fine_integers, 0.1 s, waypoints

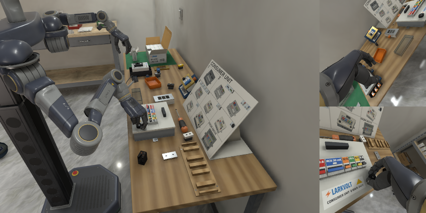R 449 -175 74, 1 0 -100, 68 -73 0, 14, tips 21 31 123, 24 57 125, 7 64 125, -10 43 56, -22 42 51. L 403 406 226, 0 0 -100, -90 43 0, 37, tips 15 -21 124, 24 -72 126, 6 -73 125, -10 -40 66, -21 -39 59. Base. Camera 441 -902 656, 12 82 -56, 99 -16 -4
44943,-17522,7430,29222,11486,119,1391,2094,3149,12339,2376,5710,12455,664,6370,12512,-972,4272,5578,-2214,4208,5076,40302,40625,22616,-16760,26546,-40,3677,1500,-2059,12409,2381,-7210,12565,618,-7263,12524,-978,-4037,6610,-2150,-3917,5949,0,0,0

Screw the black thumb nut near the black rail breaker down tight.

44755,-17835,7428,29795,9856,-60,0,2273,4838,11797,2153,5075,12284,570,5114,12094,-982,4293,5575,-2183,4210,5066,40266,40536,22671,-16585,26647,-58,3695,1520,-2085,12406,2379,-7218,12564,662,-7224,12522,-991,-4051,6524,-2122,-3941,5999,-48,-47,-8
